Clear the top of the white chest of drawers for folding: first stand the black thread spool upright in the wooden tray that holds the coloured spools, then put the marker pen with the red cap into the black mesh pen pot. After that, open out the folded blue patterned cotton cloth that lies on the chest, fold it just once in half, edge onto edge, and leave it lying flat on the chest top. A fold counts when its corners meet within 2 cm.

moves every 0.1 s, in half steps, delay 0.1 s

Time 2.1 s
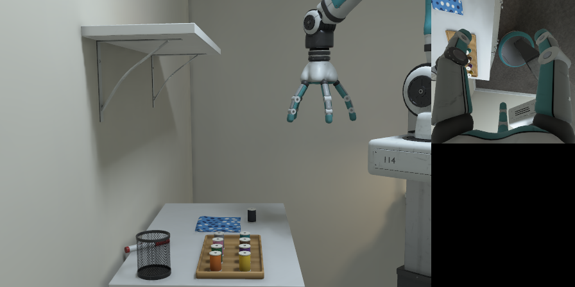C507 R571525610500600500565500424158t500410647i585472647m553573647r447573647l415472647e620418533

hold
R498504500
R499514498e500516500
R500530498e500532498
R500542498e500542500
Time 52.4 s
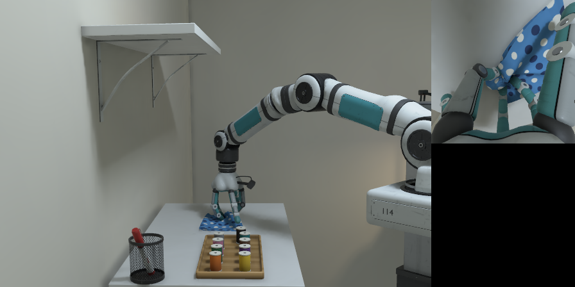C507 R508611674499600500400499508024t500484646i613463629m513518647r487517646l387464629e567508600

Rt500505500m496496500r503496500
Rt500505500m496495499r503496500
Rt500506500m499499499r503496500
Rt500506499r504496500
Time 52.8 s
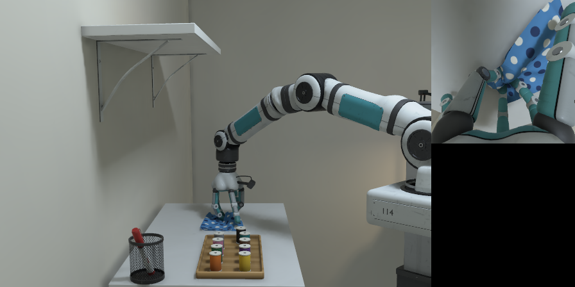C507 R508611674499600500400499508017t500488647i613463629m511515648r489514647l387464629e567508600

Rt500507499r504496499
Rt500501499r504495500
Rt500504498i499500501m497497499r503497498
Rt500508495i497501503m495494497r504495496l504501503
Rt500511494i493502506m494493496r505494495l506502505
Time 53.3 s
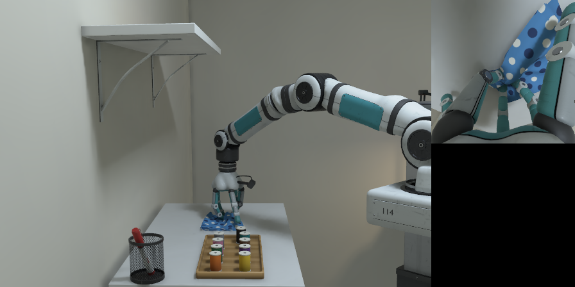C507 R508611674499600500400499508013t500490648i613463629m512515647r491511648l387464629e567508600

Ri493503507l506502505
Ri493502506l506502505
Ri494502505l506502505
Ri494502504l506502505
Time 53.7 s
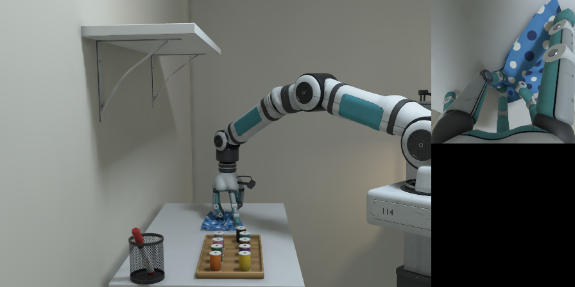C507 R509611674499600500400499508009t500493646i606465635m511513646r491511646l394466635e567508600

Ri496502503l506502504
Ri497501502l506502504
Ri496501503l506502504
Rl506502504
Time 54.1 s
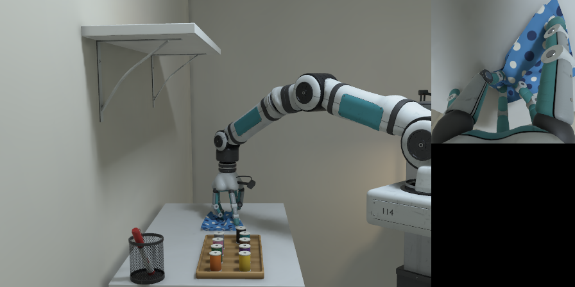C507 R509611674499600500400499508009t500493646i601468639m511513646r491511646l401468640e567508600

Ri497501502
Ri501500499l503501501
hold
Rl501500500
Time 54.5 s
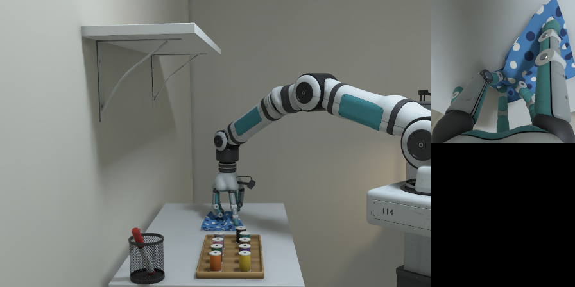C507 R509611674499600500400499508009t500493646i596469643m511513646r491511646l406470644e567508600

Rl503501501
Rl504501502
hold
hold
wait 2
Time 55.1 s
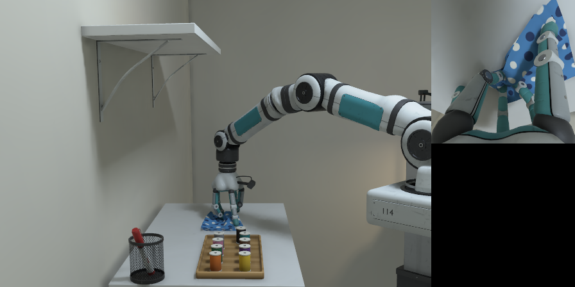C507 R509611674499600500400499508009t500493646i595469643m511513646r491511646l411471645e567508600

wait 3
R500490498
R499476498
R494462499t500507496
R490454498
R490458498
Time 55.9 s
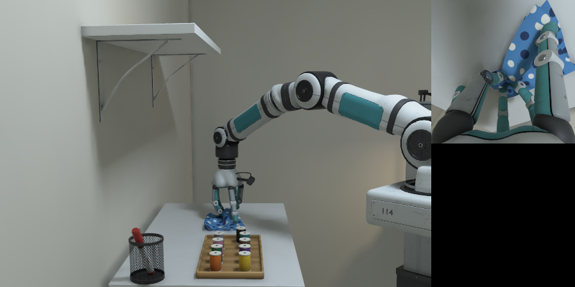C507 R508607674499600500400499508007t500494646i595469643m509512645r492511646l411471645e568507599

R492470498
R497484497
hold
R500498498
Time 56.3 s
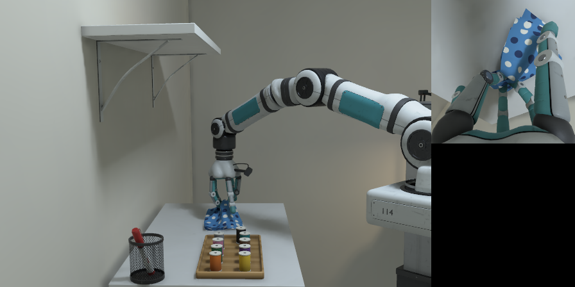C507 R506601674499600500400499508007t500494646i595469643m509512645r492511646l411471645e567505598

hold
R502500499
R506512499
R509524498
R511532498
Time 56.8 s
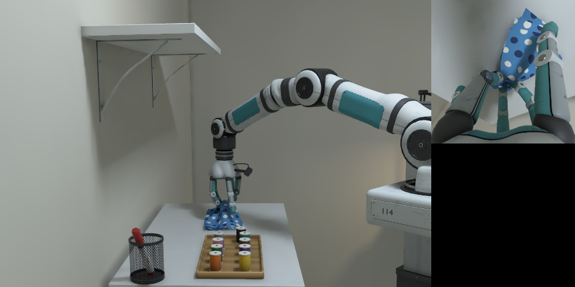C507 R507602674499600500400499508007t500494646i595469643m509512645r492511646l411471645e567505599

R511530498
R509526498
R505520497
R502516499
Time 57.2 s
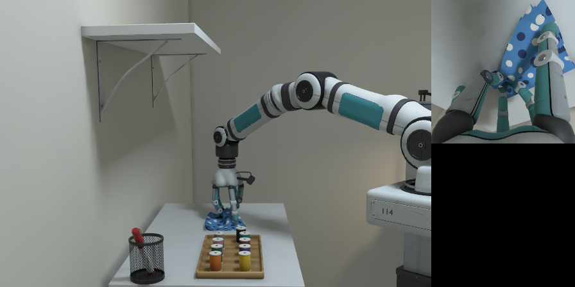C507 R508608674499600500400499508007t500494646i595469643m509512645r492511646l411471645e568507600

R502514499t500506497m497496498
R500510498t500497499i507498495m501501499r500501498l494498497
Rt500480501i514495490m508512501r491512500l485495491
Rt500472502i513496491m513518502r486520501l478493485
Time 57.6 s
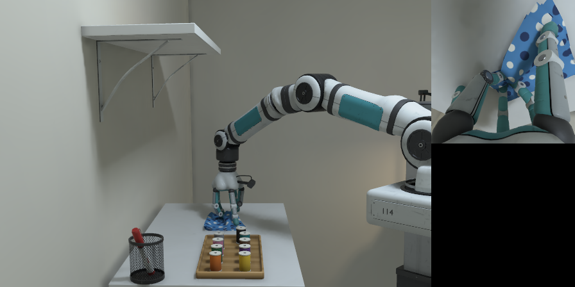C507 R509611674499600500400499508007t500494646i595469643m509512645r492511646l411471645e567509600

Rt500470501i516495487m513519502r485522502l482494487
Rt500474500i510497491m512516501r487519501
Rt500480499i505498495m509513500r490514500l495498495
Rt500490499i502499498m508510500r492511500
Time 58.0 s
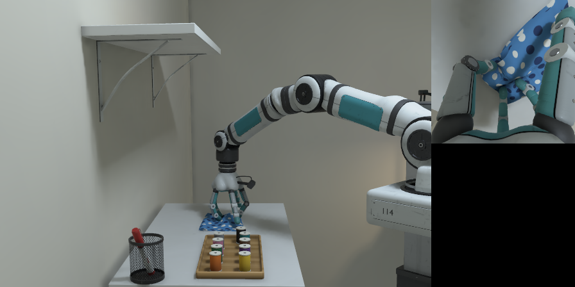C507 R509611674499600500400499508055t500464646i611464631m520529646r480529646l390464631e567509600

Rt500502501
Rt500507501r495504501
Rm503502501r497501501
Rm502501501r498499501
